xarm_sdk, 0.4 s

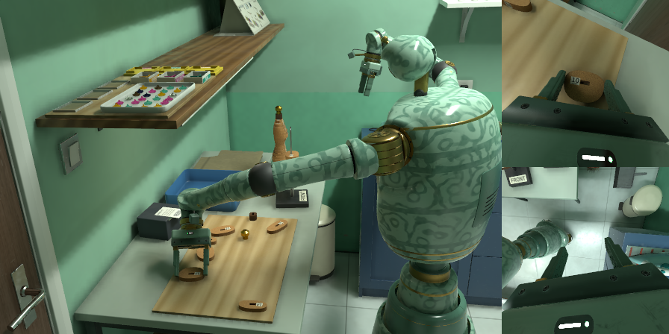R 481 -434 322, 11 23 -97, 70 -71 -9, 70. L 467 593 28, -46 55 -70, 77 64 0, 71. Base. Camera -478 1397 843, 61 -70 -38, -77 -64 -5
right.set_servo_cartesian([481.0, -434.1, 322.0, -174.9, -14.0, 43.2])
right.set_gripper_position(537)
left.set_servo_cartesian([466.9, 593.2, 27.8, -179.9, -45.5, 129.6])
left.set_gripper_position(550)
base.move(0.0, 0.0, 0.0)

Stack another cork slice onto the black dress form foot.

right.set_servo_cartesian([480.8, -434.2, 322.2, -174.9, -14.0, 43.2])
left.set_servo_cartesian([473.8, 570.6, 94.3, -180.0, -44.3, 126.8])
left.set_gripper_position(513)
base.move(-0.1, 0.0, 0.0)
